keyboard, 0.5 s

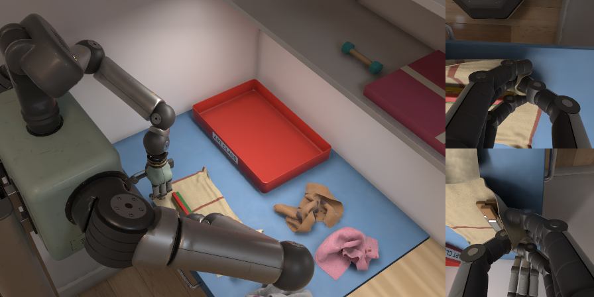R -104 1296 875, -17 85 51, -87 12 -48, 0, tips 0 -4 142, 23 -8 143, 0 9 150, -23 -7 143. L -202 1303 1034, -6 100 -3, -53 -1 85, 0, tips 0 7 144, 23 5 144, 0 -9 148, -23 7 143. Base. Camera 1349, 0 73 69, 100 -1 0

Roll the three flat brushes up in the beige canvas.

R> d14 r9 w7 k4 j2 L> d15 r12 w12 k3 e1 j5
